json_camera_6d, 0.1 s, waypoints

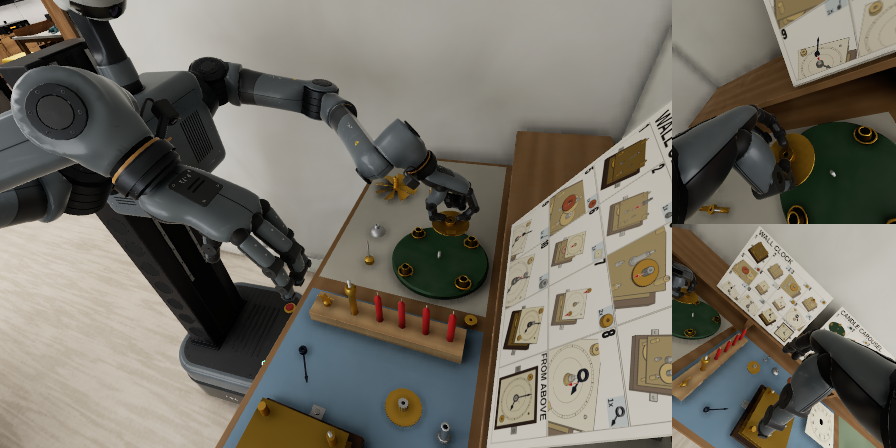R -98 43 420, 14 74 66, 94 10 -32, 96, tips 17 -13 122, 29 106 124, 6 107 125, -18 107 121. L 254 -9 780, 15 80 58, -99 14 5, 8, tips 17 -28 108, 25 -61 110, 6 -45 63, -13 -42 57. Base. Camera 629, -14 -74 -66
{"right": {"position": [-0.098, 0.043, 0.420], "rotation": [0.300, -0.667, 0.682, 0.943, 0.102, -0.315], "gripper": 0.096, "thumb": [0.017, -0.013, 0.122], "index": [0.029, 0.106, 0.124], "middle": [0.006, 0.107, 0.125], "ring": [-0.018, 0.107, 0.121]}, "left": {"position": [0.254, -0.009, 0.780], "rotation": [0.046, 0.578, -0.814, -0.988, 0.145, 0.047], "gripper": 0.008, "thumb": [0.017, -0.028, 0.108], "index": [0.025, -0.061, 0.110], "middle": [0.006, -0.045, 0.063], "ring": [-0.013, -0.042, 0.057]}, "base": [0.000, 0.000, 0.000]}

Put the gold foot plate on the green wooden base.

{"right": {"position": [-0.099, 0.043, 0.420], "rotation": [0.300, -0.668, 0.682, 0.943, 0.102, -0.315], "gripper": 0.096, "thumb": [0.017, -0.013, 0.122], "index": [0.029, 0.106, 0.124], "middle": [0.006, 0.107, 0.125], "ring": [-0.018, 0.107, 0.121]}, "left": {"position": [0.230, 0.027, 0.766], "rotation": [0.043, 0.565, -0.824, -0.989, 0.141, 0.045], "gripper": 0.000, "thumb": [0.018, -0.034, 0.105], "index": [0.025, -0.055, 0.106], "middle": [0.006, -0.045, 0.063], "ring": [-0.013, -0.042, 0.057]}, "base": [0.000, 0.000, 0.000]}
